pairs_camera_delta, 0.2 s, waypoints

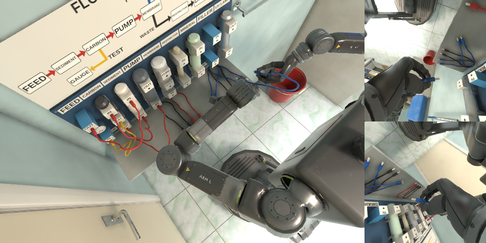R 331 -208 838, -89 -8 45, 9 93 35, 7, tips 16 35 125, 24 58 126, 7 56 125, -10 43 56, -22 42 51. L 253 -164 813, 17 -75 64, -47 -63 -62, 6, tips 15 -35 124, 24 -56 126, 7 -56 126, -10 -43 56, -22 -42 51. Base. Camera 972, -11 -36 -92

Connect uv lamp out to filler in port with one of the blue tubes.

R: position x=+4 y=-33 z=-24 rotation rx=+19.0 ry=-13.2 rz=-9.0 grip=-7 thumb thumb_x=+1 thumb_y=+18 thumb_z=-6 index index_x=-2 index_y=-9 index_z=-3 middle middle_x=-1 middle_y=-9 middle_z=-4 ring ring_x=+0 ring_y=+0 ring_z=+0 little little_x=+1 little_y=-1 little_z=+1 | L: position x=-6 y=-48 z=-16 rotation rx=+11.2 ry=-8.7 rz=+13.5 grip=-6 thumb thumb_x=+2 thumb_y=-18 thumb_z=-6 index index_x=-2 index_y=+10 index_z=-4 middle middle_x=-1 middle_y=+9 middle_z=-4 ring ring_x=+0 ring_y=+0 ring_z=+0 little little_x=+0 little_y=+0 little_z=+0 | base forward=+0 left=+0 turn_left=+0.0
